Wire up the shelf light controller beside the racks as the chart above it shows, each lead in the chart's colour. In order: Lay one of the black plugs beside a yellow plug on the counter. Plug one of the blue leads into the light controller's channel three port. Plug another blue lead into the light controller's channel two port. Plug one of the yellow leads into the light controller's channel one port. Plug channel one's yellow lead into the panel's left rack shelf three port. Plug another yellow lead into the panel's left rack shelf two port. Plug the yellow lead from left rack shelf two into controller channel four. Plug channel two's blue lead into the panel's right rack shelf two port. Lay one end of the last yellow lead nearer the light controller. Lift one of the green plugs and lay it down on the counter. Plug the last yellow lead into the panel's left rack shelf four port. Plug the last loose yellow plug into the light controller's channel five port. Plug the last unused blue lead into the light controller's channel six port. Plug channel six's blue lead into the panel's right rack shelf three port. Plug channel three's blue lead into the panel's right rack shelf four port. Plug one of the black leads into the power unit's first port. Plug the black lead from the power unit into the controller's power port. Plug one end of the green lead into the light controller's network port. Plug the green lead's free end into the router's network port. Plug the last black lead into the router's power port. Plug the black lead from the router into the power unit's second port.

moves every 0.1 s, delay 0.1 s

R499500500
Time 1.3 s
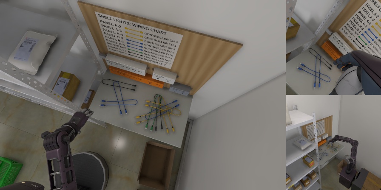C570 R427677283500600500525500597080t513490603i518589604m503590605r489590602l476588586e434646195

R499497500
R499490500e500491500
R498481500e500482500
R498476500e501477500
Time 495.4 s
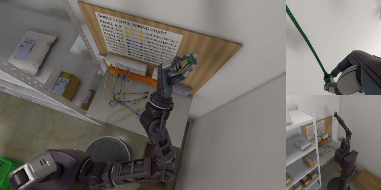C570 R528582305578444529452477585002t513528605i514548606m506538554r491536548l481534544e516663233

hold
hold
hold
hold
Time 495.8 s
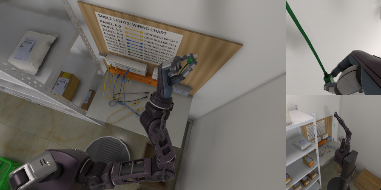C570 R528582305578444529452477585002t513528605i514548606m506538554r491536548l481534544e516663233

hold
hold
hold
hold
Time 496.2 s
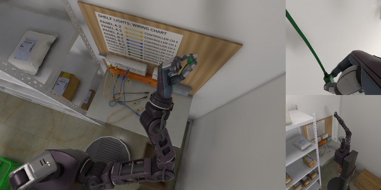C570 R528582305578444529452477585002t513528605i514548606m506538554r491536548l481534544e516663233

hold
hold
hold
hold
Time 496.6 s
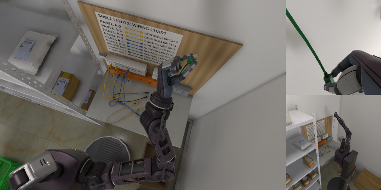C570 R528582305578444529452477585002t513528605i514548606m506538554r491536548l481534544e516663233

hold
hold
hold
hold
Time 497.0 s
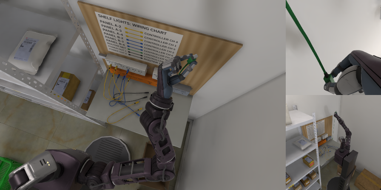C570 R528582305578444529452477585002t513528605i514548606m506538554r491536548l481534544e516663233

hold
hold
hold
hold
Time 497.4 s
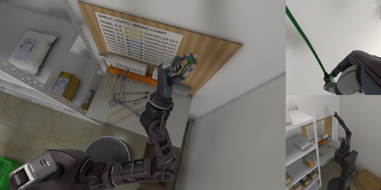C570 R528582305578444529452477585002t513528605i514548606m506538554r491536548l481534544e516663233

hold
hold
hold
hold
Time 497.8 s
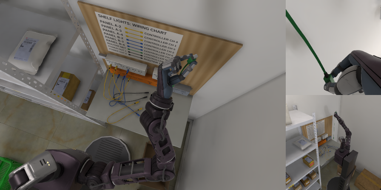C570 R528582305578444529452477585002t513528605i514548606m506538554r491536548l481534544e516663233

hold
hold
hold
hold
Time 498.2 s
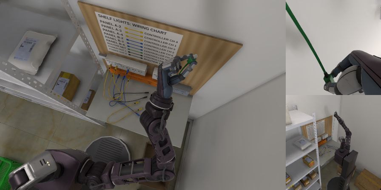C570 R528582305578444529452477585002t513528605i514548606m506538554r491536548l481534544e516663233

hold
hold
hold
hold
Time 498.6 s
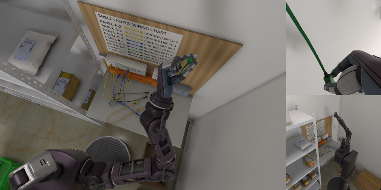C570 R528582305578444529452477585002t513528605i514548606m506538554r491536548l481534544e516663233

hold
hold
hold
hold
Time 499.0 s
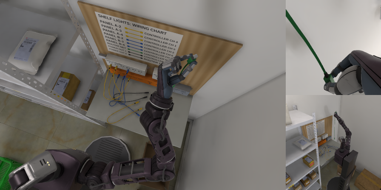C570 R528582305578444529452477585002t513528605i514548606m506538554r491536548l481534544e516663233

hold
hold
hold
hold
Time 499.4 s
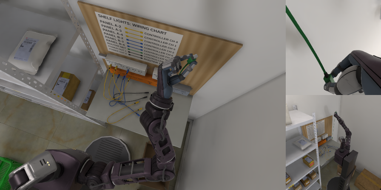C570 R528582305578444529452477585002t513528605i514548606m506538554r491536548l481534544e516663233

hold
hold
hold
hold
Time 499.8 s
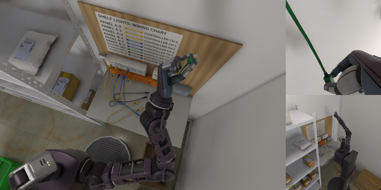C570 R528582305578444529452477585002t513528605i514548606m506538554r491536548l481534544e516663233

hold
hold
hold
hold
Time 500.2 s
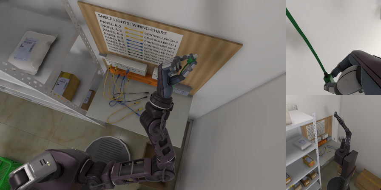C570 R528582305578444529452477585002t513528605i514548606m506538554r491536548l481534544e516663233

hold
hold
hold
hold
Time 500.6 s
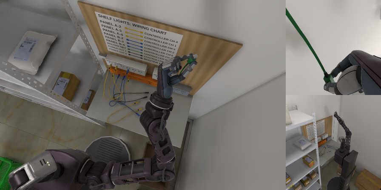C570 R528582305578444529452477585002t513528605i514548606m506538554r491536548l481534544e516663233

hold
hold
hold
hold
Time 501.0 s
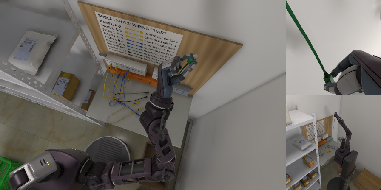C570 R528582305578444529452477585002t513528605i514548606m506538554r491536548l481534544e516663233

hold
hold
hold
hold
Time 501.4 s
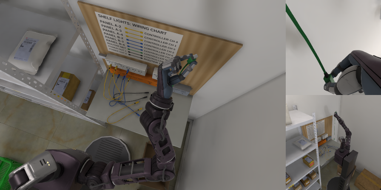C570 R528582305578444529452477585002t513528605i514548606m506538554r491536548l481534544e516663233

hold
hold
hold
hold
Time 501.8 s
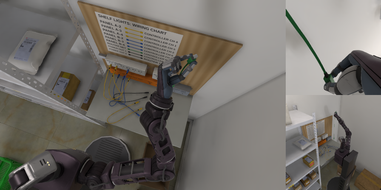C570 R528582305578444529452477585002t513528605i514548606m506538554r491536548l481534544e516663233

hold
hold
hold
hold
